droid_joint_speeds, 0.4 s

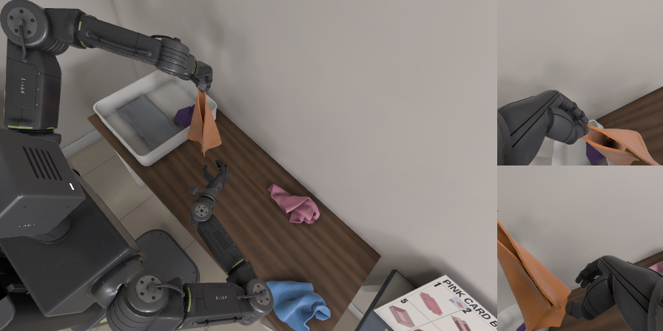R joints 45 42 -85 125 150 53 -21, 467 15 988, 38 88 -30, 93 -36 10, 33, tips 13 16 105, 17 62 105, 4 62 105, -10 63 102, -23 64 92. L joints 138 33 -120 102 92 -73 78, 547 143 1217, 0 0 -100, -97 -25 0, 0, tips 12 -35 103, 19 -47 105, 3 -47 104, -10 -42 102, -23 -44 91. Torso joints 758. Base. Camera 188 -304 1828, 40 24 -89, 70 -70 13

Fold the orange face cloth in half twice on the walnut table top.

[-0.08, -0.41, -0.02, -0.19, -0.08, 0.47, -0.16, 0.72, 0.000, 0.009, -0.001, 0.000, -0.007, 0.000, 0.000, -0.004, 0.000, 0.000, -0.003, 0.000, 0.000, -0.002, 0.000, 0.00, 0.00, 0.00, 0.00, 0.00, 0.00, 0.00, 1.00, 0.000, 0.000, 0.000, 0.000, 0.000, 0.000, 0.000, 0.000, 0.000, 0.000, 0.000, 0.000, 0.000, 0.000, 0.000, 0.000, 0.000, 0.000, 0.000]
